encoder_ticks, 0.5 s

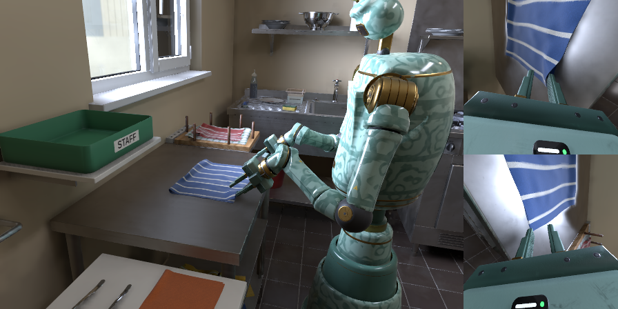R joints 8 22 -39 123 11 -88 -18, 447 -140 911, 77 1 -64, 64 -1 77, 28. L joints 12 23 -38 119 14 -86 -19, 473 148 910, 77 -1 -64, -64 0 -77, 28. Torso joints 386. Base. Camera 243 1171 1413, 22 -91 -34, -97 -25 3
2140,2295,1607,3444,2168,1044,1842,28,2187,2306,1613,3398,2202,1068,1831,28,386,0,0,2048

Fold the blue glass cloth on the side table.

2081,2313,1591,3516,2137,1013,1868,28,2123,2319,1608,3473,2173,1037,1850,28,387,0,0,2048
